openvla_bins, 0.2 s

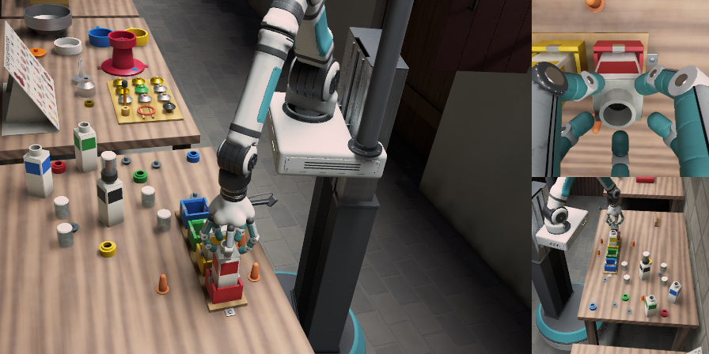R -90 162 1379, -11 82 56, -56 42 -72, 56, tips 0 -37 146, 33 -10 146, 21 29 146, -21 28 146, -33 -11 146. Base. Camera 1093, 11 -82 -56

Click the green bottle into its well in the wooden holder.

129 109 119 128 128 128 95 128 132 129 127 128 128 125 124 129 128 127 129 132 129 128 128 128 128
